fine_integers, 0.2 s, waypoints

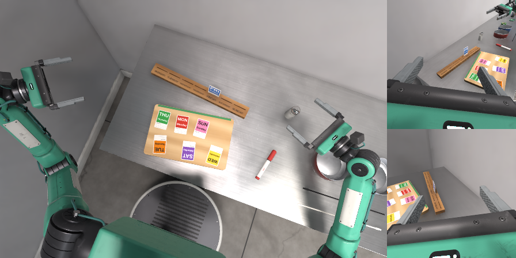R 619 -258 243, 47 85 -22, 88 -44 19, 110. L 465 433 303, 63 -74 -24, -77 -59 -24, 110. Camera 314 7 990, 19 6 -98, 34 -94 1
61912,-25775,24259,-17115,-12477,-15317,11000,46478,43343,30264,18811,-11733,16609,11000

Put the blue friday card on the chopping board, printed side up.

61842,-25748,25713,-17109,-12481,-15329,11000,46463,43339,30190,18811,-11748,16617,11000
